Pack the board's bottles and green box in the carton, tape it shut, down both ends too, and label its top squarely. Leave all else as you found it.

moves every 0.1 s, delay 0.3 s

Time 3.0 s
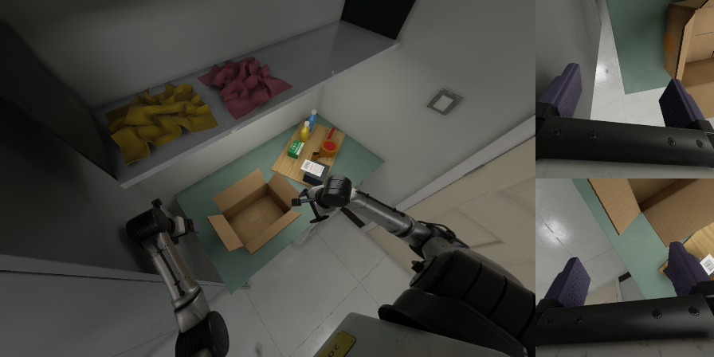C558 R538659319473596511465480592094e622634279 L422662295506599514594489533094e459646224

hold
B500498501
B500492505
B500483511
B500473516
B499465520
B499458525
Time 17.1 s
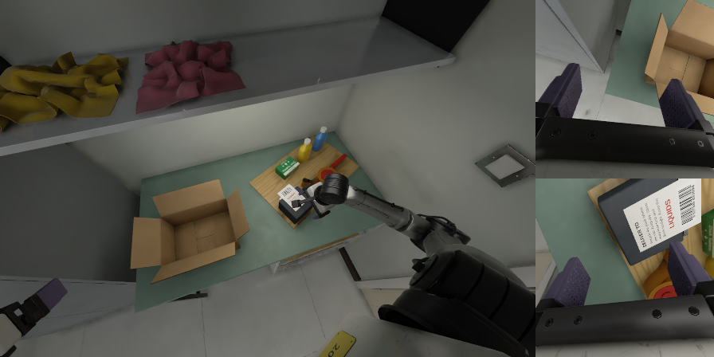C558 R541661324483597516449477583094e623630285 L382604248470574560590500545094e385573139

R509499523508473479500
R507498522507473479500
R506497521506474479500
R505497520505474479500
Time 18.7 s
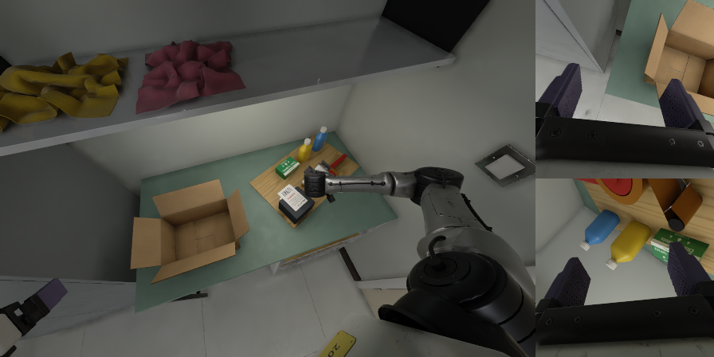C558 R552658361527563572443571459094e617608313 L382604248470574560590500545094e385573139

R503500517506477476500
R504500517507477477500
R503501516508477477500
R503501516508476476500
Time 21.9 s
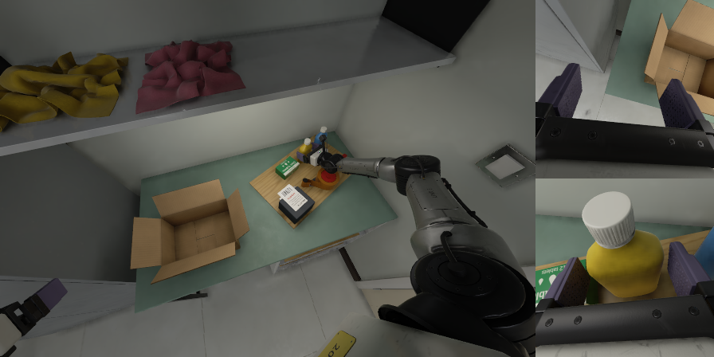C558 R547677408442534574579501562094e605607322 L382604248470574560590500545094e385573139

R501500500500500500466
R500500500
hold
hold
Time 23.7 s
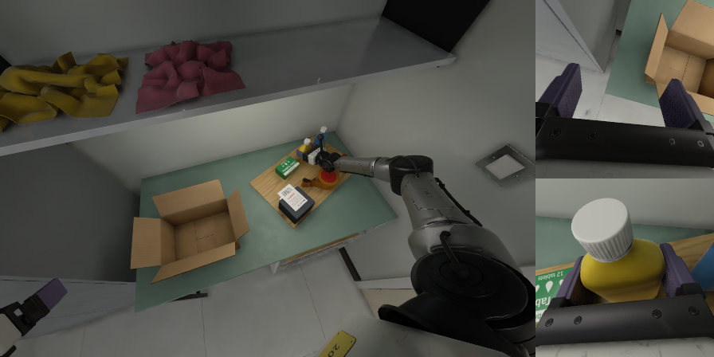C558 R546677409442535574579501562075e604607322 L382604248470574560590500545094e385573139

R502478498
R500489499
hold
hold
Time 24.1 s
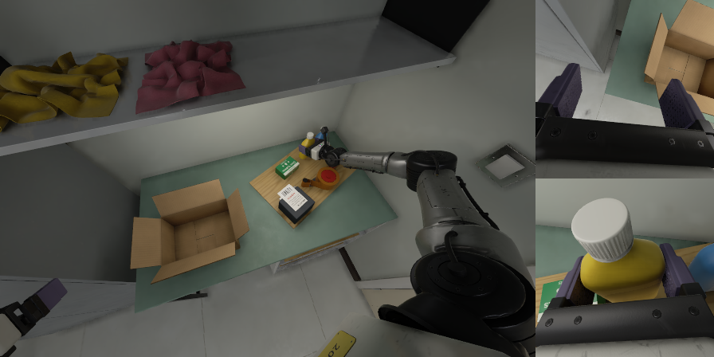C558 R547665408443534574579500561075e612600321 L382604248470574560590500544094e385573139

hold
R491495494499496499500e501493502
R481491488498492498500
R472487483497488496500
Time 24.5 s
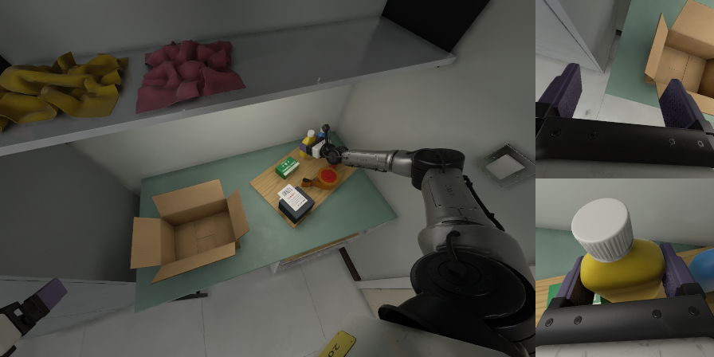C558 R547662408442534574579500561075e614598321 L382604248470574560590500545094e385573139

R466487479496486495500
R464487478496486495500
R463487478496486496500
R463487477496487495500e494494507
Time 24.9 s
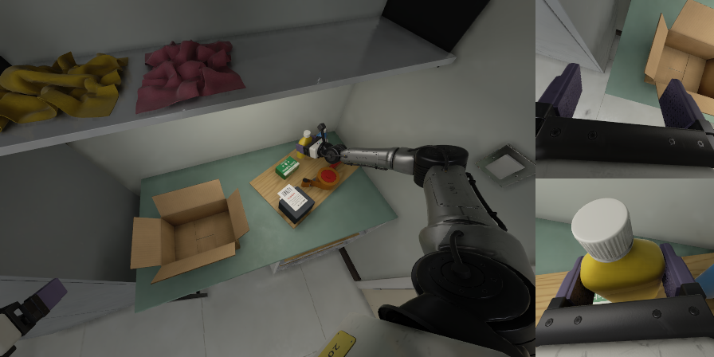C558 R540659403436538567572499569075e614595322 L382604248470574560590500545094e385573139

R464488477496487495500e492495507
R466488478497488494500e492498506
R466488476497488493500e491499506
R467486477498488493500
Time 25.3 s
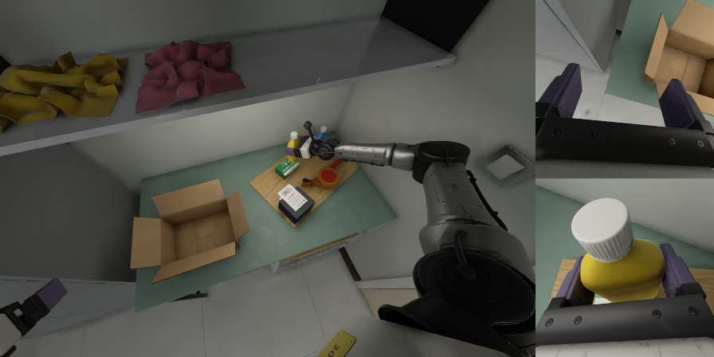C558 R525655394427547551557499582075e612593324 L382604248470574560590500545094e385573139

R468487477497488493500
R469488477498489492500
R470488476499490492500
R469487475499490491500
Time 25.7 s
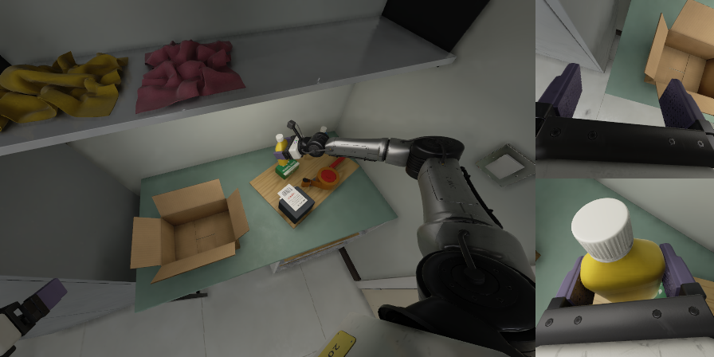C558 R510649384425556535541498591075e608592326 L382604248470574560590500545094e385573139

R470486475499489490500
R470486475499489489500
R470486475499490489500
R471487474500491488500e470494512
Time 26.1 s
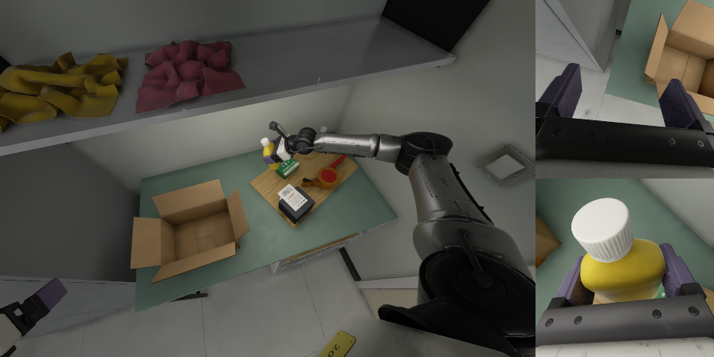C558 R497645374428566522526496596075e602592330 L382604248470574560590500545094e385573139

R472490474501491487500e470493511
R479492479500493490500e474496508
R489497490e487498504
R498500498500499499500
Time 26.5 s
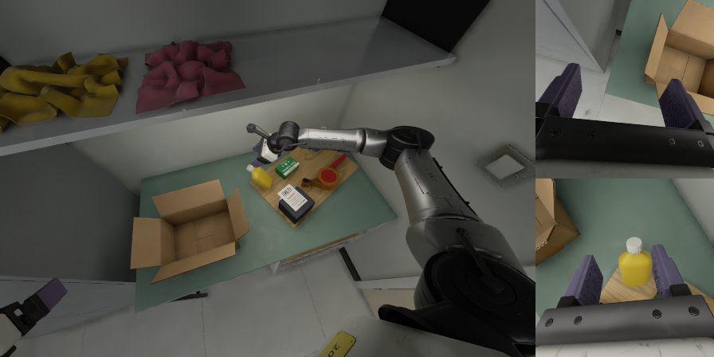C558 R485639363438577512511494599060e591591334 L382604248470574560590500545094e385573139

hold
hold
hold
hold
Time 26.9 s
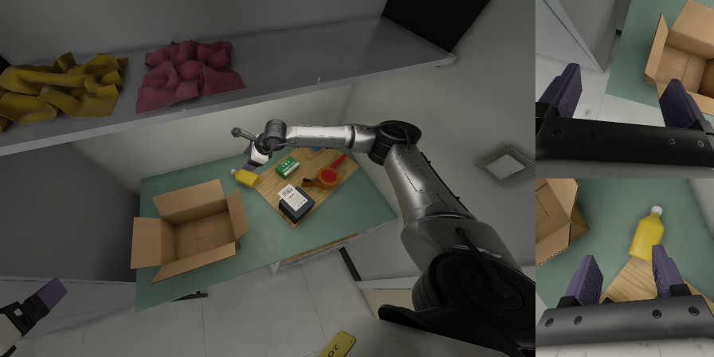C558 R479637358444583508504493600060e584589337 L382604248470574560590500545094e385573139

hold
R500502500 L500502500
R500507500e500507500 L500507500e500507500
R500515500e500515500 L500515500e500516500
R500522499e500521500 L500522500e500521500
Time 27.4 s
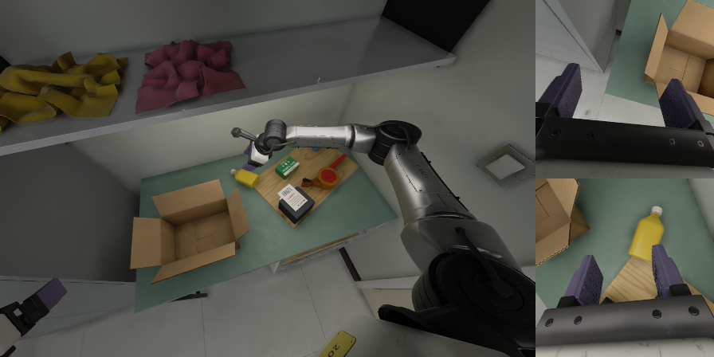C558 R479637358444583508504493600060e584589337 L382604248470574560590500545094e385573139

R500527500e499524500 L500527500e500522500
R500526500e499524500 L500526500e500523500
R500524500e500523500 L500523500e500523500
R500521500e500522500 L500521500e500523500
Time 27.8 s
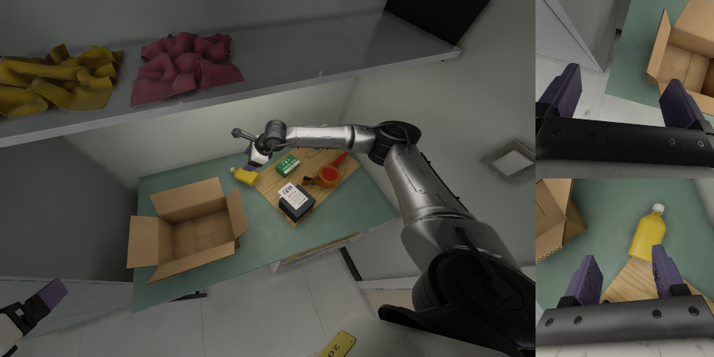C558 R479638358444583508504493600060e584591337 L382605248470574560590500545094e385574139

R500521500e500522500 L500521500e500522500
R500522500e500522500 L500522500e500522500
R500522500e500522500 L500521500e500522500
R500517500e500520500 L500517500e500521500
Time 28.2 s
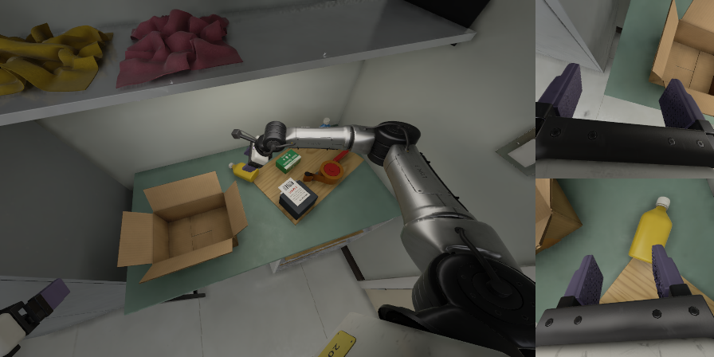C558 R479638358444583508504493600060e584590337 L382605248470574560590500545094e385573139

R500509500e501514500 L500510500e500515500
hold
L500500500
hold
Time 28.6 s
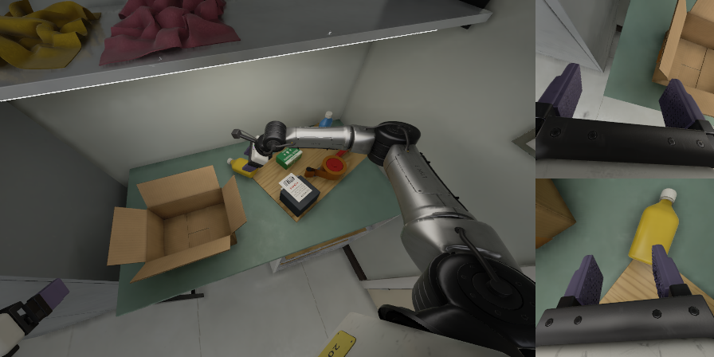C558 R479637358444583508504493600060e584590337 L382604248470574560590500545094e385574139

hold
hold
R496507507498504495534
R491513515496509490500
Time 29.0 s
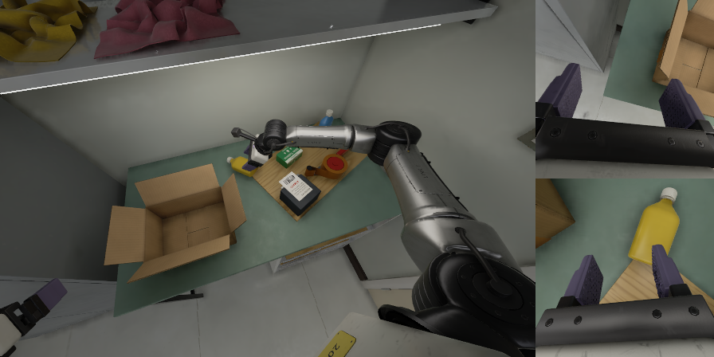C558 R479637358444583508504493600060e584589337 L382604248470574560590500545094e385573139

R485517520494512486500
R484519522493515483500
R485520522493516482500
R486518521493516482500
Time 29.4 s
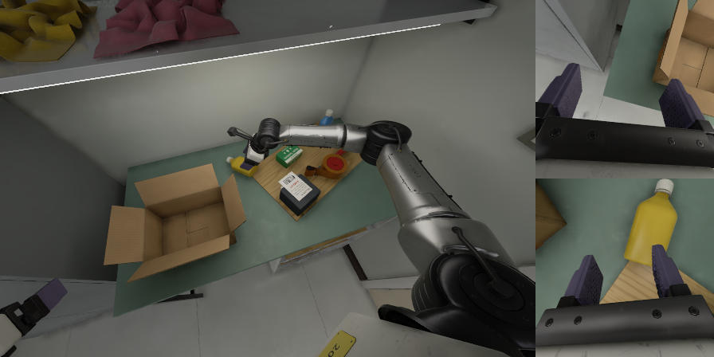C558 R476640362453588509511496599065e579590338 L382604248470574560590500545094e385573139

R488516519493516482500
R489514517493516483500
R491511513494514485500
R494508510496511488500
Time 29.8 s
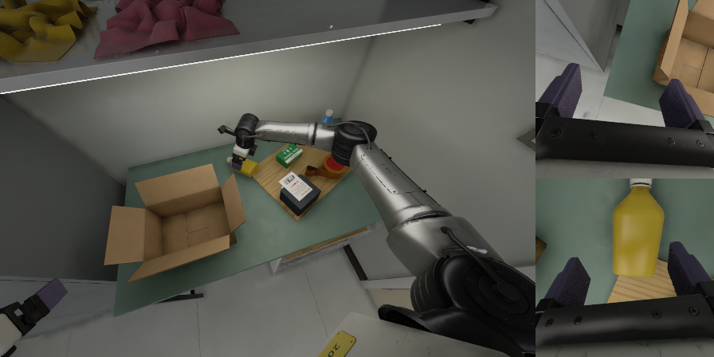C558 R470648371479598506533501594094e558591338 L382604248470574560590500545094e385573139

R497504505498506493500
R500502502
hold
hold
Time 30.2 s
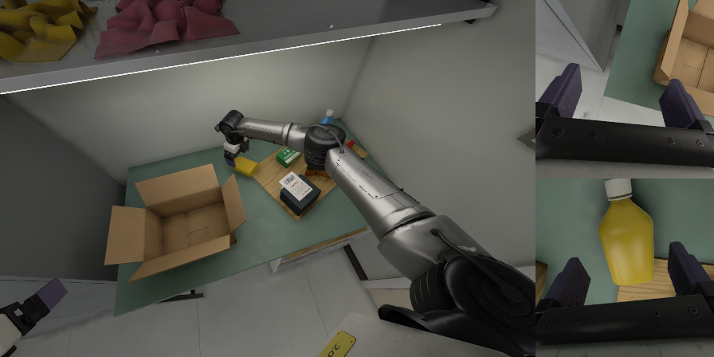C558 R467653376499600500551501586094e535591334 L382604248470574560590500545094e385573139

R500508500
R500516500
R501522499
R500524499
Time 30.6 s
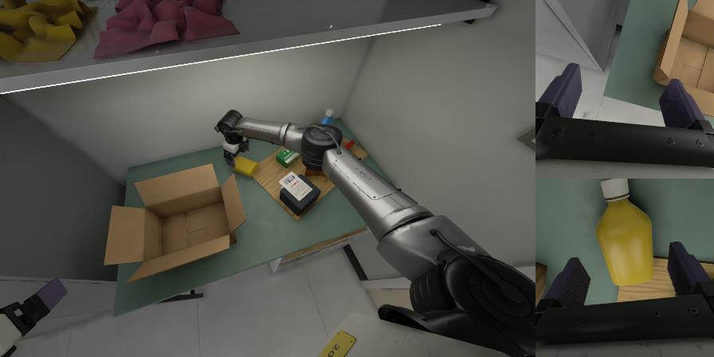C558 R467653376500600500551500586094e535591334 L382604248470574560590500545094e385573139

R500525499
R500524500
R500520500
R500516500
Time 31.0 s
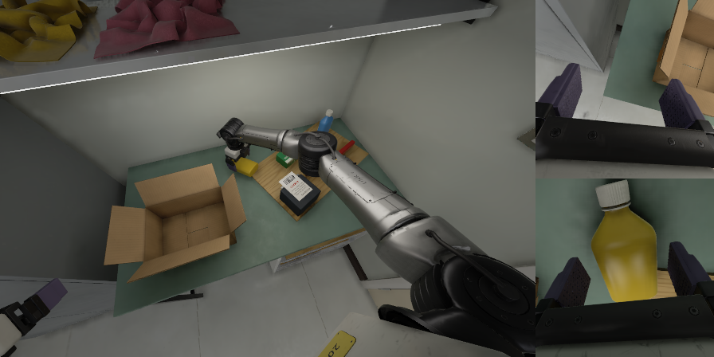C558 R467662376500600500551500586094e533595332 L382604248470574560590500545094e385573139

R500509500
hold
hold
R500500501500501500466
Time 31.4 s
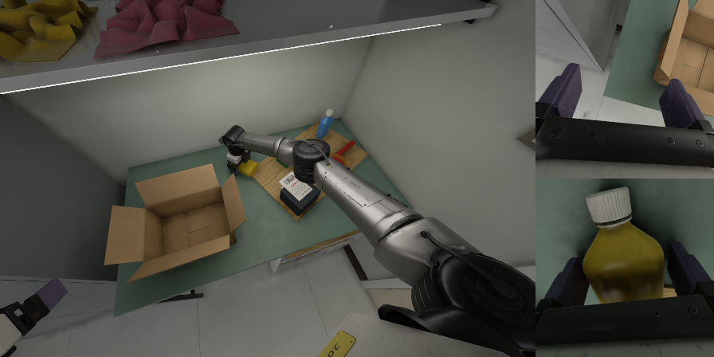C558 R467670376500600500551500586094e530599329 L382604248470574560590500545094e385573139

hold
R500500500500500500500
hold
hold
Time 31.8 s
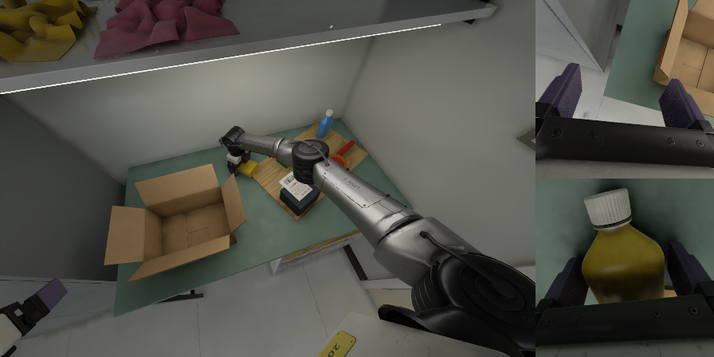C558 R467671376500600500551500586094e529599329 L382604248470574560590500545094e385573139

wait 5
R500499500
R500491500
R500481500
R500469501
